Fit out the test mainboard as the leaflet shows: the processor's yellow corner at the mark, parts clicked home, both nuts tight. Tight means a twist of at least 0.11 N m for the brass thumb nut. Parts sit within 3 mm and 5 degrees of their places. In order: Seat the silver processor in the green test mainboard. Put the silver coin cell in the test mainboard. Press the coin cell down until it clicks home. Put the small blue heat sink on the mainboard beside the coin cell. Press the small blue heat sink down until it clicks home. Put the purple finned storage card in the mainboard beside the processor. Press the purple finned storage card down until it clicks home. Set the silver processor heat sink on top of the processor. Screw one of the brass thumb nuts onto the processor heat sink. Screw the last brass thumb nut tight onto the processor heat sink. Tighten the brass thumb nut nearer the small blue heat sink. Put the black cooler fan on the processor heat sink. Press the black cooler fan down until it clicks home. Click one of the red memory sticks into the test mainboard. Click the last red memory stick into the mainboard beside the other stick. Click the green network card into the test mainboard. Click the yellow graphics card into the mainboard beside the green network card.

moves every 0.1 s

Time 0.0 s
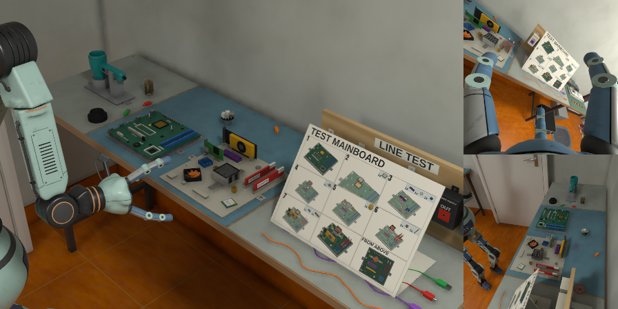C532 R457725561580517557559480422142t500418647i571541647m429541647e387632549

hold
B504501502
B513505508
B526509516
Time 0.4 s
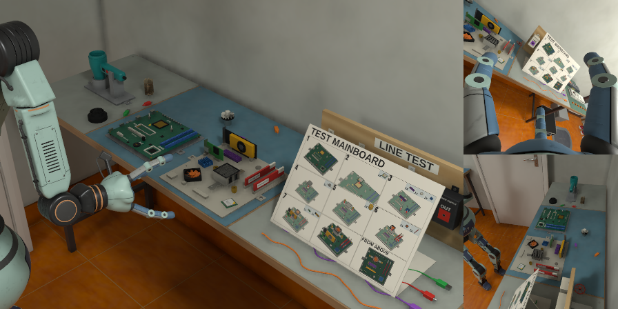C532 R458724563580516558560480423142t500418647i571541647m429541647e388632551

B538514524
B548518530
B555521533
B558522535
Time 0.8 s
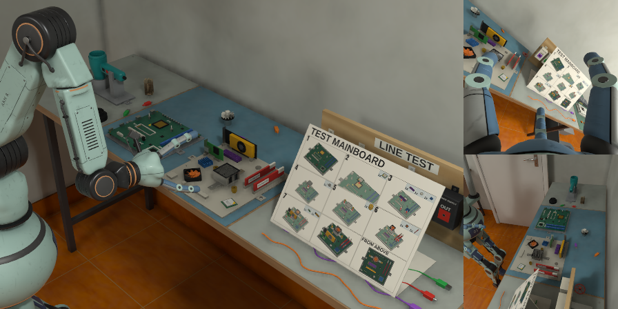C532 R473725593574517565567480429142t500418647i571541647m429541647e402632570

B559522536
B556521535
B550519531
B540515525
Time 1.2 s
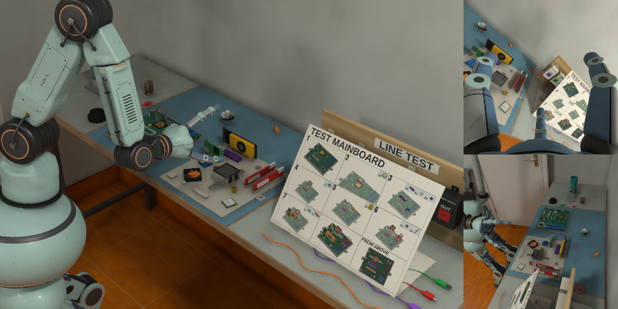C532 R485725626567517572574480436142t500418647i571541647m429541647e418632596

B529511519
B517507511
hold
hold
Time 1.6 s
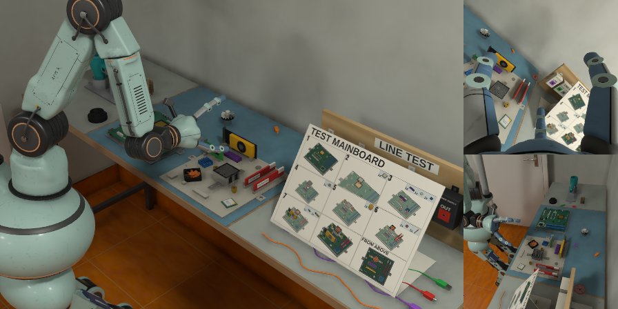C532 R488725635565517574576480438142t500418647i571541647m429541647e422632606

hold
hold
hold
hold
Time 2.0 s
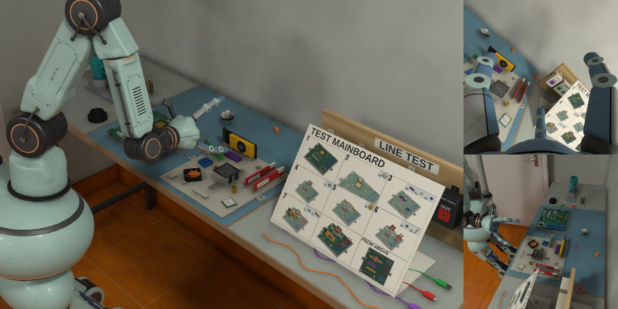C532 R487725634565517574576480438142t500418647i571541647m429541647e422632606

hold
R505498500495500499500t500503500i497498500m503498500
R511496501489500498500t500512500i490494500m510494500
R516493501482499498500i490494500m510494500
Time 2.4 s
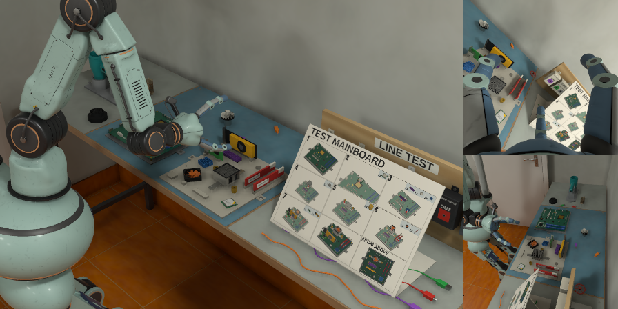C532 R490724634565524572576472441132t500426647i564537647m436537647e419630607

R520491501476499497500t500510499i491495499m509495499
R521489500472498497500t500507499i491495499m509495499
R519488499470496497500t500506500i490495500m510495500
R516488497469495498500t500505500i489494500m511494500
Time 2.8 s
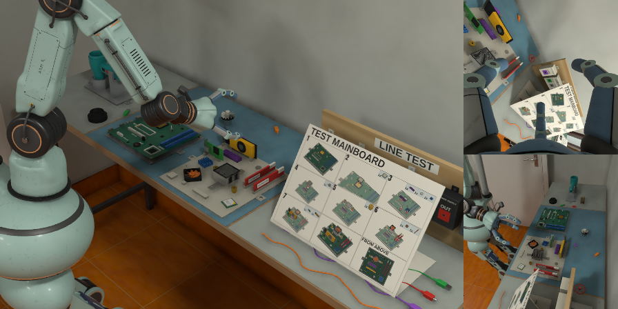C532 R499720634563549560576448462108t500435646i553531647m447531647e405624614

R513489497469494499500t500506500i489494500m511494500
R509489496468493500500t500507500i491494500m510494500
R505489495468491500500t500508500i496497500m504497500
R500489495469490501500t500509500i497498500m503498500
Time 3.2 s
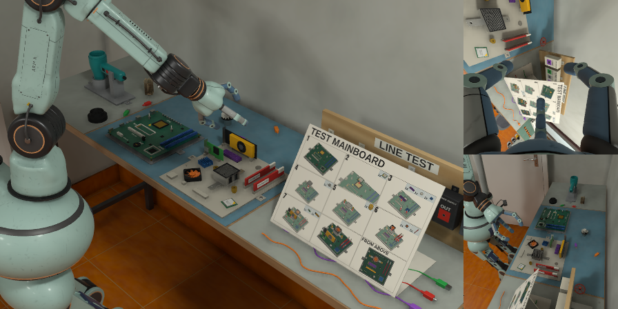C532 R502716632557572539578438500088t500444646i544525647m457525647e395622617

R497491494469489502500t500509500
R494493494472490503500t500502500i491495499m509495499
R492495494475491504500t500519497i472484492m528484492
R491497494480492504500t500509499i490494499m510494499
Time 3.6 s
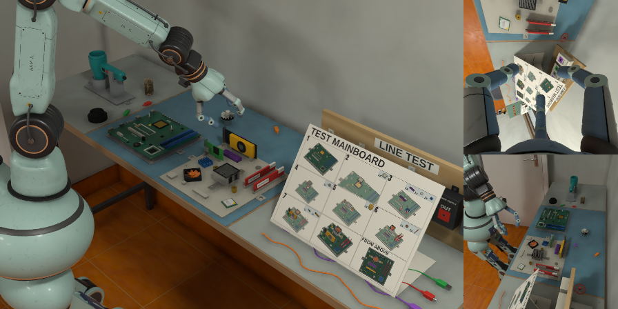C532 R499713629550585516578448534054t500458645i527516644m473516644e389621619

R492498495485494504500t500500501i508505501m492505501
R494500496490496503500i517510504m483510504
R496502498494497502500
R498502499t500498500
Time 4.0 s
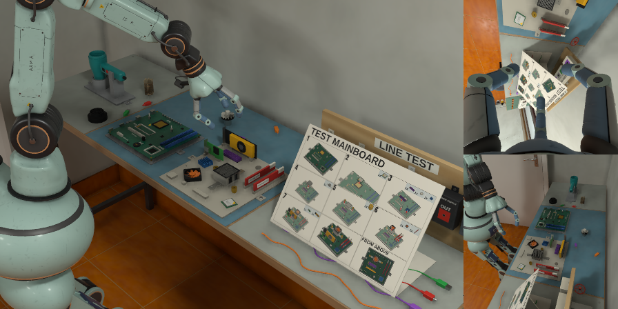C532 R497713628546588508577456545078t500453647i541523647m459523647e388621619

R500501499499500500500
hold
hold
hold
R499504500e500504500
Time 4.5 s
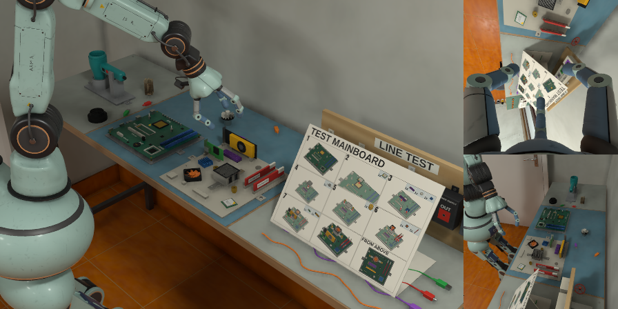C532 R497713627546588507577456545079t500452647i542524647m459524647e388621619

R499510500e500510500
R499516500e499518501
R499521499500500500500e500522501
R500525500e501523501
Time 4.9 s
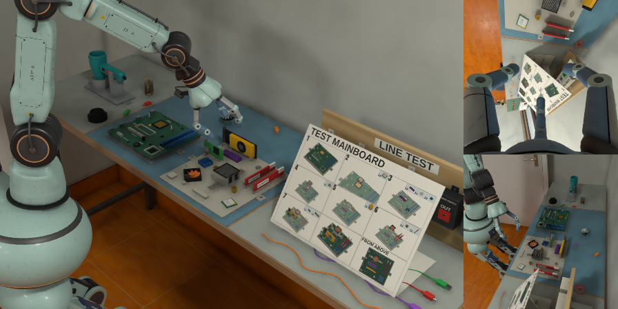C532 R497722627546588507577456545079t500452647i542524647m459524647e388627619

R501524500e501522501
R501522501e501521501
R500519500e500520501
R500519500e500520501
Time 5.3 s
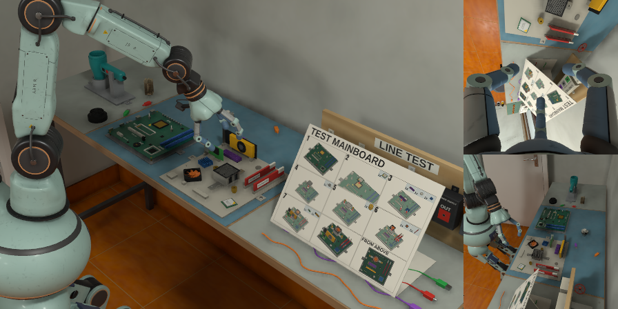C532 R497731627546588507577456545079t500452647i542524647m459524647e389636619

R500520500e500520501
R500521501e500520501
R500521501e500520502
R500520500e500520502
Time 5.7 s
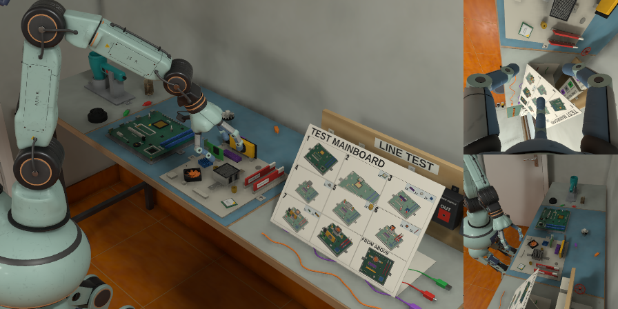C532 R497740628546588507577456545079t500452647i542524647m459524647e389645620

R500520500e501520502
R500521500e501520502
R500521500e501521503
R500520500e500521503
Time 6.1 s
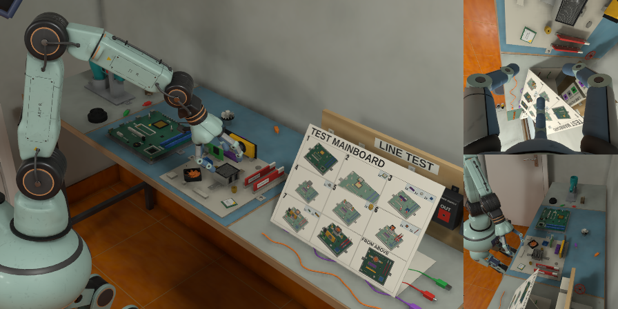C532 R497749627546588507577456545079t500452647i542524647m459524647e389654621

R500517500e498521503
R500511500e496520503
R500505500e497512502
hold
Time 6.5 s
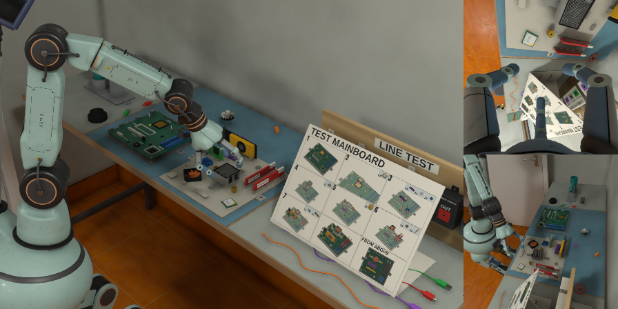C532 R497753627546588507577456545079t500452647i542524647m459524647e388661622

hold
hold
hold
R500505501498500505500t500504500i497498500m503498500
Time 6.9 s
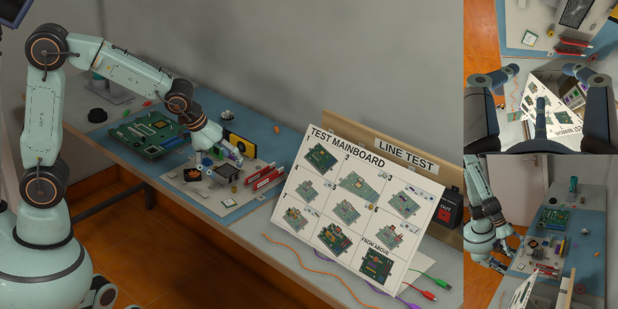C532 R497753627545589507578457545079t500452647i542524647m459524647e388661622

R501511501497500511500t500512500i490494500m510494500
R503517502496500517500t500512500i490494500m510494500
R503521502494501521500t500511500i489494500m511494500
R503524502493501524500t500504499i496498499m504498499
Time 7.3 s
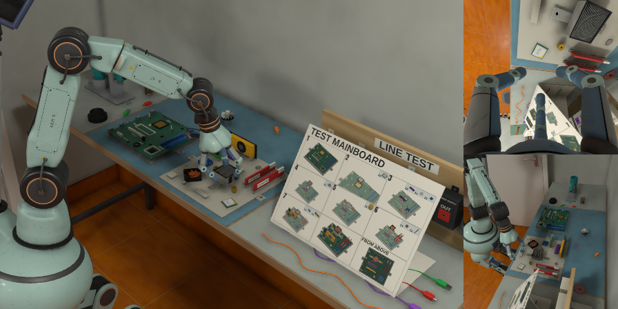C532 R497761628520598500586482547054t500466647i531518647m469518647e401664623

R502525503492501525500t500507498i491495497m509495497
R503525503493501524500t500502499i497499499m502499499
R503524502494501522500t500505499i494497499m506497499
R502521502495500518500t500500501i500500501m500500501
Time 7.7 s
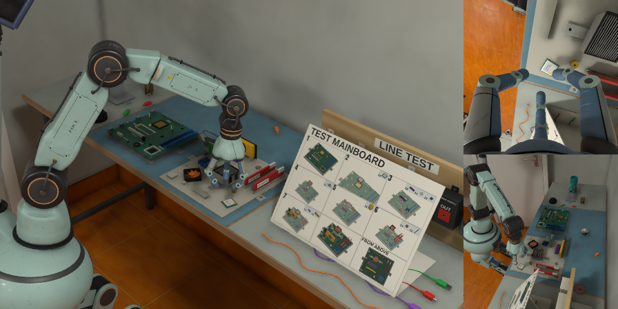C532 R497772629486598490587517546043t500470645i525515645m475515645e423674626

R501518502496500514500t500503499i496497499m504497499
R500514501498501508500t500497501i503501501m497501501
R500511500499500503500t500498501
R500506500500500501500
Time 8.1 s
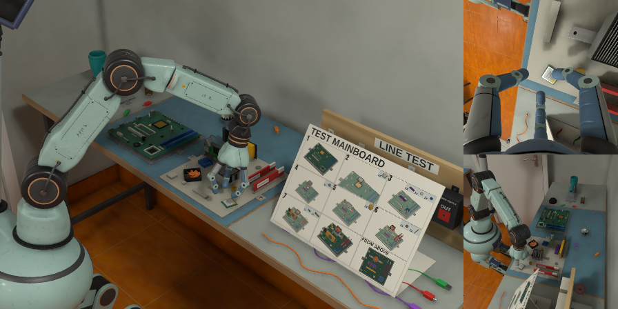C532 R497777629476596487585528546046t500469646i527515646m473515646e432681627

hold
R500501500
R500501500
hold
hold
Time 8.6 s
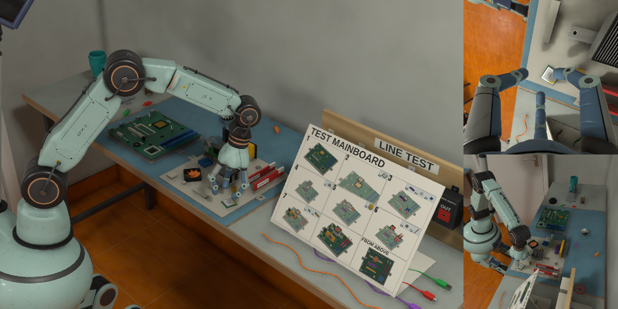C532 R497777629475596487585528545047t500468647i528516646m472516646e432682627

R500508501
R500515501500499500500
R501519501
R501517501
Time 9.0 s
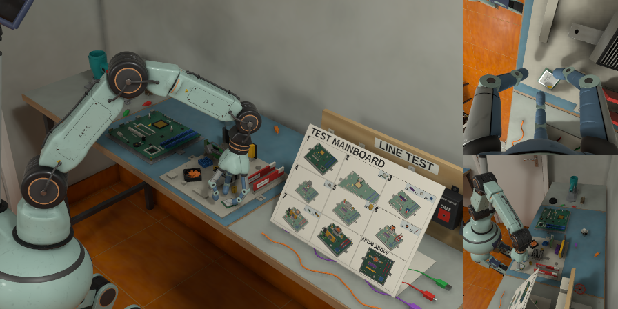C532 R497784629475596487584528546047t500468647i528516646m472516646e434683628

R500513500
R500509500
hold
R500502500
Ri500501501m500501501
Ri500502501m500502501
Rt500506500i496499501m505499501
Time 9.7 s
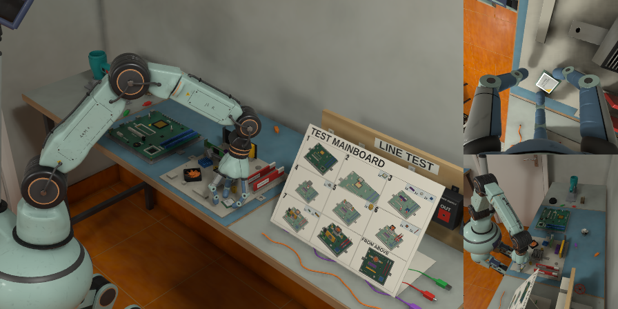C532 R497786629476596487584527546047t500468647i527515646m472515646e435684628

Rt500512500i490495501m510495501
R500500500t500512500i490495500m511495500
Rt500502499i498499499m503499499
Rt500502499i496498498m505498498
